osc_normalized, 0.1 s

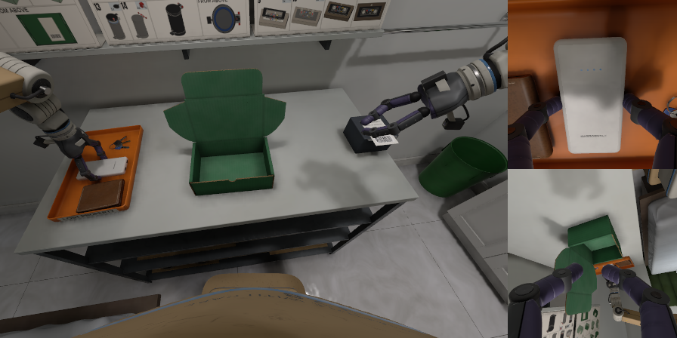R 428 -251 1017, 12 70 -70, -95 29 13, 20, tips 0 -18 146, 0 18 147. L 474 490 801, -1 0 -100, 98 19 -1, 62, tips 0 40 146, 0 -39 147. Base. Head 0 54. Camera 99 0 1311, 58 0 -81, 0 -100 0

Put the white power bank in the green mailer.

[0.000, 0.000, 0.000, 0.000, 0.000, 0.000, 0.68, 0.000, 0.000, 0.000, 0.000, 0.000, 0.000, 0.000, -0.002, -0.002, 0.000, 0.000, 0.000, 0.26, 0.000, 0.000, 0.000, 0.000, 0.000, 0.000, 0.000, 0.000, 0.000, 0.000, 0.000]
